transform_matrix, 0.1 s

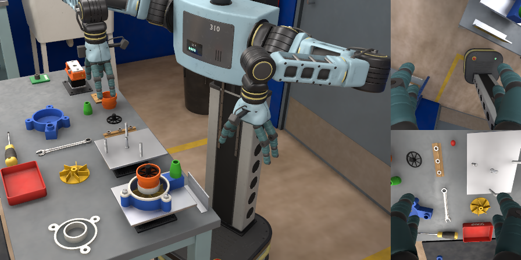R 428 -147 1074, 0 1 -100, 44 90 1, 112, tips 19 -66 131, 19 66 131, -19 66 131, -19 -66 131. L 372 334 1046, 0 0 -100, 0 -100 0, 112, tips 19 66 131, 19 -66 131, -19 -66 131, -19 66 131. Base. Camera 1185 794 1682, -67 -51 -54, -63 78 3
right matrix: -0.897 0.442 0.000 0.428 0.442 0.897 0.008 -0.147 0.003 0.007 -1.000 1.074; gripper: 0.112; thumb: 0.019 -0.066 0.131; index: 0.019 0.066 0.131; middle: -0.019 0.066 0.131; ring: -0.019 -0.066 0.131
left matrix: 1.000 0.001 -0.002 0.372 0.001 -1.000 -0.003 0.334 -0.002 0.003 -1.000 1.046; gripper: 0.112; thumb: 0.019 0.066 0.131; index: 0.019 -0.066 0.131; middle: -0.019 -0.066 0.131; ring: -0.019 0.066 0.131
base: 0.000 0.000 0.000

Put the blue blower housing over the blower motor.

right matrix: -0.666 0.746 0.003 0.438 0.746 0.666 -0.002 -0.222 -0.003 0.001 -1.000 1.049
left matrix: 1.000 0.001 -0.002 0.372 0.001 -1.000 -0.001 0.334 -0.002 0.001 -1.000 1.046
